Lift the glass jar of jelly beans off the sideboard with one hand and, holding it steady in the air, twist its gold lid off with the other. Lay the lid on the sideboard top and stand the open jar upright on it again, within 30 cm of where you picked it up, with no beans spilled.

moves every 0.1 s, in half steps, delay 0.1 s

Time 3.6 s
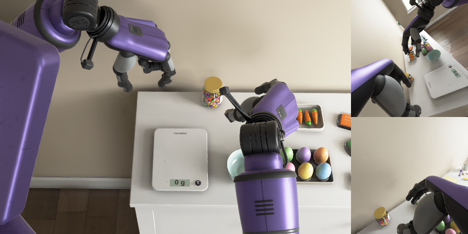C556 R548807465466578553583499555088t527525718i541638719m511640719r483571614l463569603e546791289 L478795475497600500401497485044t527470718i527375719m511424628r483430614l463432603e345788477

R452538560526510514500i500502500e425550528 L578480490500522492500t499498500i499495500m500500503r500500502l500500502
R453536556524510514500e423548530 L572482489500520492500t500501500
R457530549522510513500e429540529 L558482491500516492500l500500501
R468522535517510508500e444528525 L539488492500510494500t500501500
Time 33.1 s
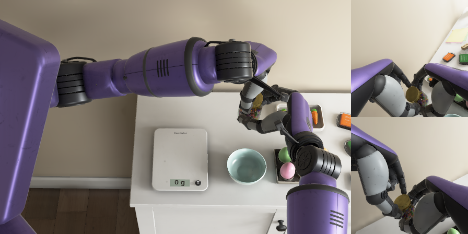C556 R555817466434558548559500581059t528539717i542624720m511625719r482575598l461573589e557782282 L553801467500600499456499410041t527465718i526372719m511424627r483428608l462431600e423769453

L498492499500538500500l501500503
L498490499499562498500m500500501r499500503l501500502
L498490499497578497500r500499503e443498560
L496492499495584497500e444490562
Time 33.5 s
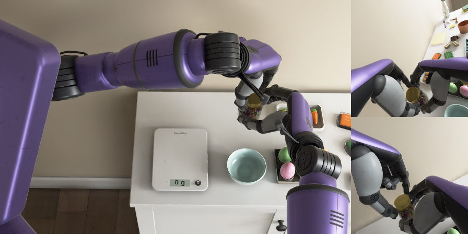C556 R555817466434559548559500581059t528539717i542624720m511625719r482575598l461573589e557782282 L553800467498600501423499436041t527465718i526372719m511424629r483430614l463432604e414769462

L496492501495582495500
L498494501494578493500
L498494501494572493500
L498494501494568493500
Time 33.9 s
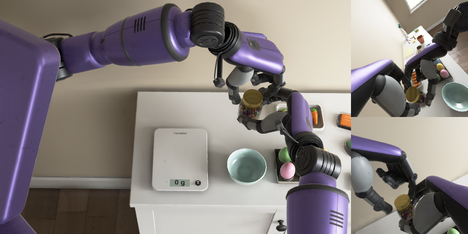C556 R555817466435559548559500581059t528539717i542624720m511625719r482575598l461573589e557782282 L553800467497600502401498486041t527465718i526372719m511424629r483430615l463432604e407766470

L498496499493568496500e509458520
L498498499495568495500e518432528
L499498502495562495500e530428519
Rt501525495 L499498502495554495500
